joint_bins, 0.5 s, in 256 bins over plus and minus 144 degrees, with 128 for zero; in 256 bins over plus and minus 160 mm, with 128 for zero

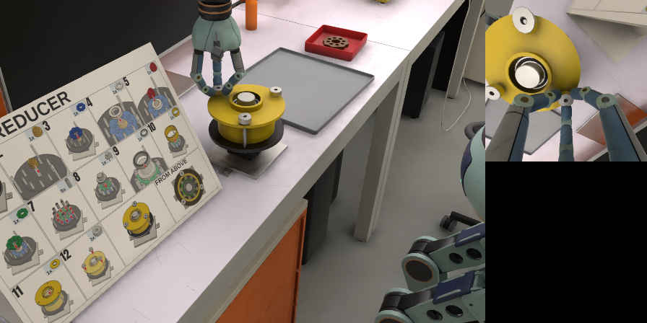R joints -18 37 85 -4 50 15, 522 177 140, 0 0 -100, 99 10 0, 18, tips 0 -17 146, 15 7 146, -15 9 146. Torso joints 253. Base. Camera -3 917 657, 42 -67 -61, -85 -53 0

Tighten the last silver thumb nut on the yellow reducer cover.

128 128 128 128 128 182 6 128 128 128 128 128 128 128 128 128 128 128 128 128
